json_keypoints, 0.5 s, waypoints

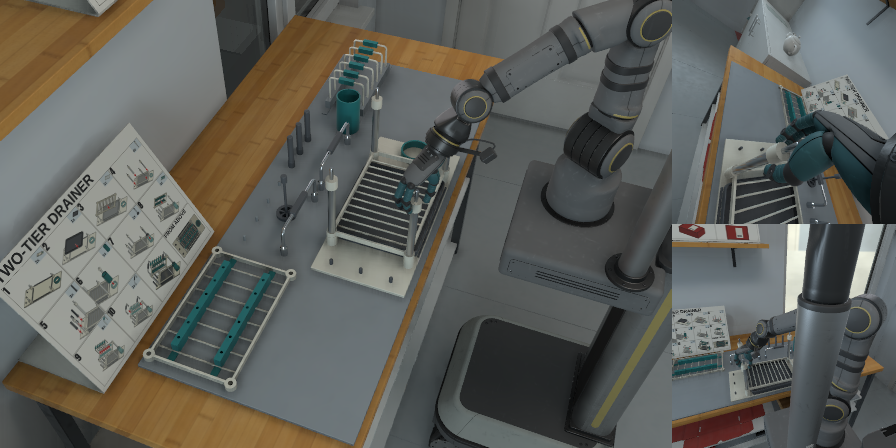R 349 224 200, -1 -1 -100, 63 78 -1, 31, tips 13 18 104, 20 61 105, 5 61 105. Base. Camera 158 1127 1141, 25 -63 -74, -93 -36 0
{"arm": {"points": [350.3, 224.6, 320.1, 333.3, 204.1, 200.4, 364.9, 243.5, 199.8], "thumb": [12.7, 17.5, 104.3], "index": [19.6, 60.6, 105.2], "middle": [5.4, 60.7, 105.2]}, "base": [0.0, 0.0, 0.000]}

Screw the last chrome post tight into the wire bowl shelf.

{"arm": {"points": [350.3, 224.3, 320.1, 360.8, 200.8, 200.2, 340.0, 247.5, 200.1], "thumb": [12.6, 17.6, 104.3], "index": [19.6, 60.5, 105.2], "middle": [5.4, 60.4, 105.2]}, "base": [0.0, -0.5, 0.000]}
